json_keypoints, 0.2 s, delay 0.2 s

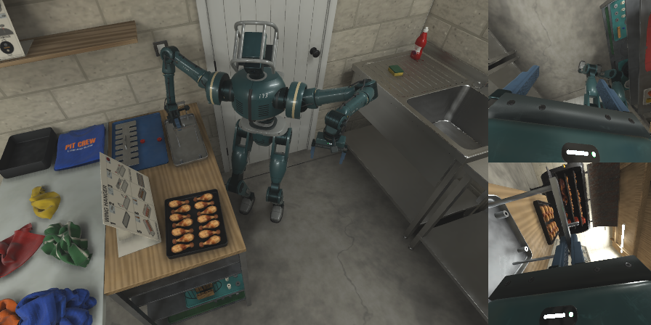R 245 -387 1004, 76 65 1, -1 0 100, 7. L 351 410 1099, 0 0 -100, 0 -100 0, 110. Base. Camera 1244 399 1998, -63 -26 -73, -33 94 -6
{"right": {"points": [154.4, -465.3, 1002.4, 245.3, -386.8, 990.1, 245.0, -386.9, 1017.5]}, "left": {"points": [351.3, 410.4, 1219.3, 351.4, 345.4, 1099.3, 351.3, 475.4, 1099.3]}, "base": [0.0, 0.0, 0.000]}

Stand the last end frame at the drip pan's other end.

{"right": {"points": [162.5, -460.8, 1002.1, 253.4, -382.4, 993.4, 253.2, -382.5, 1013.7]}, "left": {"points": [351.3, 410.6, 1219.1, 351.4, 345.5, 1099.1, 351.3, 475.5, 1099.1]}, "base": [-0.1, 0.1, 0.000]}
